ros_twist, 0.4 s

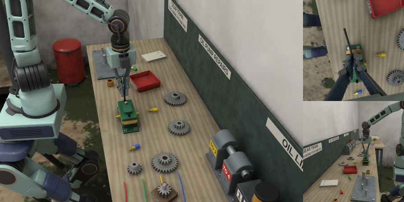R 361 -16 100, 0 0 -100, 95 30 0, 4. Base. Camera 387 -1051 814, 6 80 -60, 100 -8 0

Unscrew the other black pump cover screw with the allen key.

twist: {linear: {x: -0.005, y: -0.002, z: 0.001}, angular: {x: 0.00, y: 0.00, z: 0.59}}
gripper: {position: 0.000}
cmd_vel: {linear: {x: 0.000, y: 0.000}, angular: {z: 0.000}}
